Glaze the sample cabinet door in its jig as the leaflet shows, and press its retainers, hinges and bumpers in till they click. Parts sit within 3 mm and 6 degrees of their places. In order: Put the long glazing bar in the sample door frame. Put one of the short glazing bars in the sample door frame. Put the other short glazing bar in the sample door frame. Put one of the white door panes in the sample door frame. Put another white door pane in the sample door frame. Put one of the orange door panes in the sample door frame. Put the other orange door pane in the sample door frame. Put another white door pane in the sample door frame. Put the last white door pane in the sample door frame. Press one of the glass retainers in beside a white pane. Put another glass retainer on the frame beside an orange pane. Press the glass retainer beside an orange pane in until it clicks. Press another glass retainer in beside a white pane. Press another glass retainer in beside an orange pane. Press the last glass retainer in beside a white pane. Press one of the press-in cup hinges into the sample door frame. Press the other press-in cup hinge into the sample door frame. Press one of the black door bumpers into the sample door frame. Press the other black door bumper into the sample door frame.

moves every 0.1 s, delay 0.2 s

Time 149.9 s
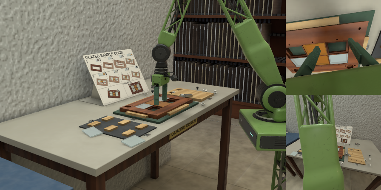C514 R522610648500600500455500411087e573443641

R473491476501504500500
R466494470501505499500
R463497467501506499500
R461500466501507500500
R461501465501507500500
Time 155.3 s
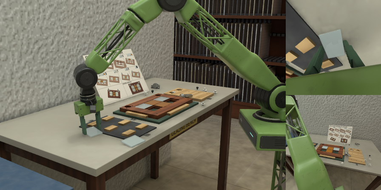C514 R446624581506599509419510442056e526484597

R525487525500509501500
R532490533500515501500
R534493535499517501500
R534494534499517501500
R533496532500518501500
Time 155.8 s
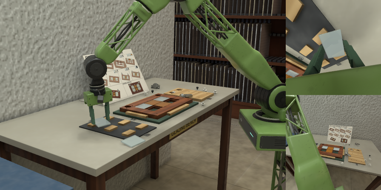C514 R457617592505600508412509454056e534473604

R531497531500518501500
R530498531500517501500
R530498531499517501500
R530498529499518501500
R530499530500518501500
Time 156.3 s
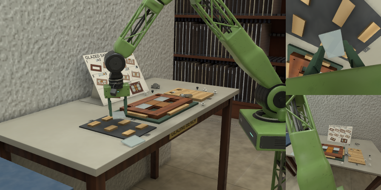C514 R474615610505600505401505485056e544462616

R529499530500517501500
R529499530500517501500
R530500531500518501500
R531500531499518501500
R532501533499517501500
